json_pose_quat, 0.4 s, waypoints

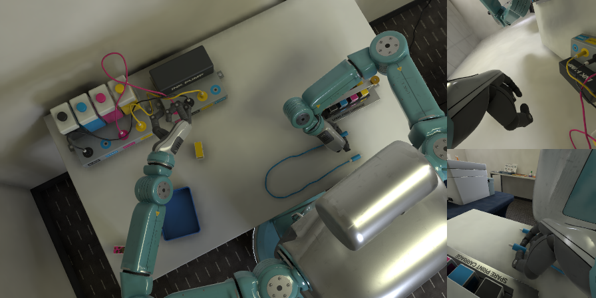R 261 -196 14, -7 -56 -82, -99 13 0, 1, tips 18 35 106, 18 58 107, 7 44 63. L 576 202 279, 95 -18 -26, 14 97 -18, 10, tips 17 -29 106, 17 -65 108, 7 -43 74. Base. Camera 227 271 1407, 15 -11 -98, -59 -81 0
{"right": {"position": [0.261, -0.196, 0.014], "rotation": [0.222, 0.629, -0.718, 0.198], "gripper": 0.001, "thumb": [0.018, 0.035, 0.106], "index": [0.018, 0.058, 0.107], "middle": [0.007, 0.044, 0.063]}, "left": {"position": [0.576, 0.202, 0.279], "rotation": [0.596, 0.003, 0.795, -0.113], "gripper": 0.010, "thumb": [0.017, -0.029, 0.106], "index": [0.017, -0.065, 0.108], "middle": [0.007, -0.043, 0.074]}, "base": [0.000, 0.000, 0.000]}

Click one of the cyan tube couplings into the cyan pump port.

{"right": {"position": [0.296, -0.173, 0.079], "rotation": [0.133, 0.601, -0.771, 0.160], "thumb": [0.019, 0.042, 0.102], "index": [0.020, 0.049, 0.102], "middle": [0.007, 0.045, 0.062]}, "left": {"position": [0.575, 0.202, 0.280], "gripper": 0.011, "thumb": [0.017, -0.028, 0.107], "index": [0.017, -0.066, 0.108], "middle": [0.007, -0.044, 0.074]}}
